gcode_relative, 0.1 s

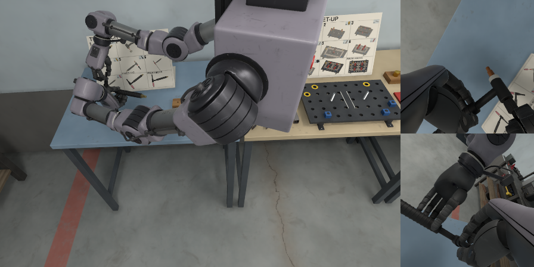R 683 -116 1126, 16 -13 -98, 8 99 -12, 11, tips 15 32 124, 21 54 124, 5 62 125, -12 43 56, -28 40 51. L 630 -94 1067, 5 -95 -30, -4 -30 95, 14, tips 16 -31 124, 22 -61 126, 5 -60 125, -12 -60 121, -30 -55 109. Base. Camera -70 531 1803, 29 -56 -78, -92 -38 -7

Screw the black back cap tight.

T1 G91 G1 X-0.6 Y-0.3 Z-0.6 A-2.5 B-4.0 C11.1 S11.1
T2 G91 G1 X0.0 Y0.0 Z0.0 A0.0 B0.0 C0.0 S0.0
